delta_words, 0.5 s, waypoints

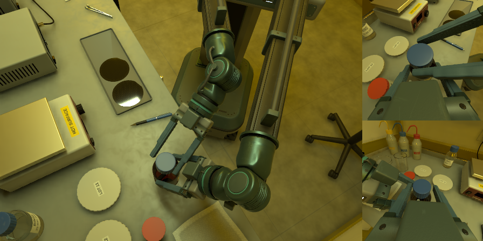R -14 605 193, -53 49 -69, -79 0 61, 57. L -7 657 185, -61 71 35, 49 0 87, 67. Camera 743, 3 90 44, 100 -4 0

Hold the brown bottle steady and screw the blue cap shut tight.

R away 1 ccw 28 L left 1 tipaway 0 close 10
